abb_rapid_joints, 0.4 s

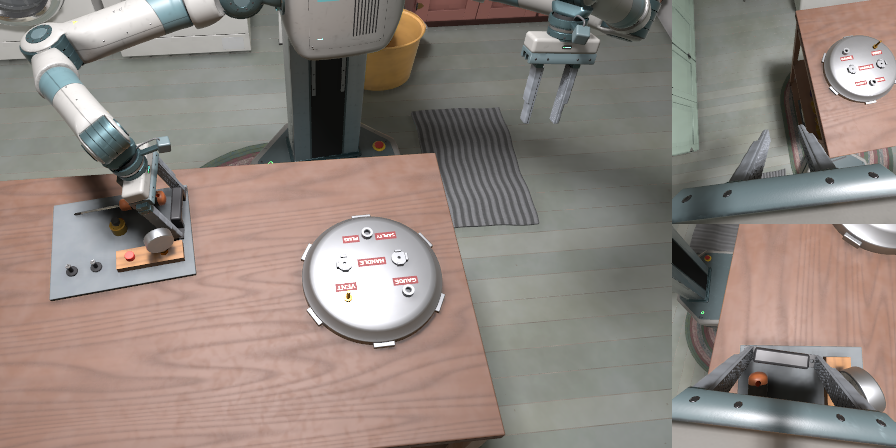R joints 11 80 -7 115 -83 88 -55, 443 -462 30, 4 31 -95, 99 -13 0, 112. L joints 82 59 -45 127 -87 109 56, 517 309 245, 34 -10 -93, -16 -99 5, 52. Torso joints 579. Base. Camera 1210 -301 1109, -52 14 -85, 22 97 3
T_ROB_R: MoveAbsJ [10.7,79.8,-6.9,115.3,-82.6,87.7,-55.3], vmax, fine, tool0;
T_ROB_R: g_MoveTo 112.0;
T_ROB_L: MoveAbsJ [81.6,58.6,-44.7,126.8,-87.0,109.4,56.2], vmax, fine, tool0;
T_ROB_L: g_MoveTo 51.8;
Set_torso [579.4];
Set_base [0.0,0.0,0.0];

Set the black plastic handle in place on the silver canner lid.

T_ROB_R: MoveAbsJ [10.5,79.2,-7.4,115.5,-83.6,87.2,-55.1], vmax, fine, tool0;
T_ROB_R: g_MoveTo 71.8;
T_ROB_L: MoveAbsJ [81.6,58.4,-44.8,126.7,-87.1,109.5,56.2], vmax, fine, tool0;
Set_base [0.1,0.0,0.0];
